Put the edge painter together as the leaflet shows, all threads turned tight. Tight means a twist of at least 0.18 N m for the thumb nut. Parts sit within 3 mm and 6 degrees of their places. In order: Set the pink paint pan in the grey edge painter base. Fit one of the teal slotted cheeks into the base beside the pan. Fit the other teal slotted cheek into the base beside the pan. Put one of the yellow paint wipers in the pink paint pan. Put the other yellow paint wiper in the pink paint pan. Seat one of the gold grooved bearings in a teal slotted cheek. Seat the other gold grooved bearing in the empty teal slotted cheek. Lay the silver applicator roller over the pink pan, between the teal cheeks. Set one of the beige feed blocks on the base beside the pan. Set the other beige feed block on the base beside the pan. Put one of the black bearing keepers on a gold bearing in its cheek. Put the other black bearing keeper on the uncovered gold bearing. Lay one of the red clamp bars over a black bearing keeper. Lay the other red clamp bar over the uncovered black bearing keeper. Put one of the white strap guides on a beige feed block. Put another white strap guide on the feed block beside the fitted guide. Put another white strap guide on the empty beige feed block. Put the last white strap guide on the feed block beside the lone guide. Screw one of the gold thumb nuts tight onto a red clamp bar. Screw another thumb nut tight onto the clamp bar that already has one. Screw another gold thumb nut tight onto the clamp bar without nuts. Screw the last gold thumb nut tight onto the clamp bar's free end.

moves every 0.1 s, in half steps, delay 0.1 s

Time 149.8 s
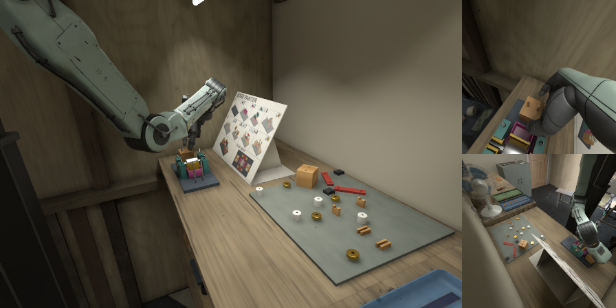C522 R448586502470593479461508592046t519511648i520601650m508552589r487549579e440549415

R534470421500516500500
R543478400501520498500
R548488391503522499500
R552496391501522498500
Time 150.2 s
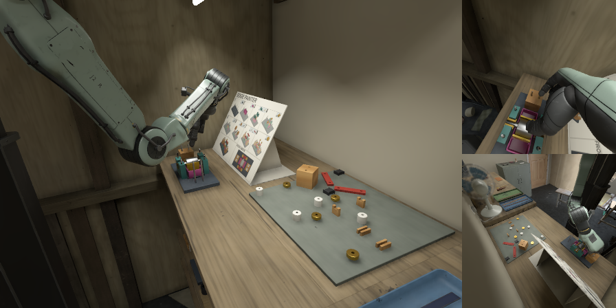C522 R457578484469594485474507596046t519511648i520601650m508552589r487549580e438557398

R558500393501524498500
R562502398501524498500
R569504403499524497500
R578504409499526497500
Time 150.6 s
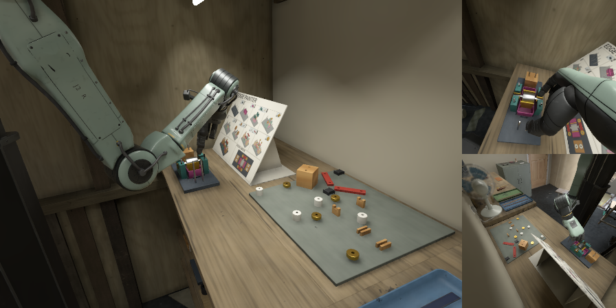C522 R470578461469595493492505600046t519511648i520601650m508552589r487549580e436562384

R585504418499528497500
R595504428499528496500
R603504443499528496500
R611504456499528496500
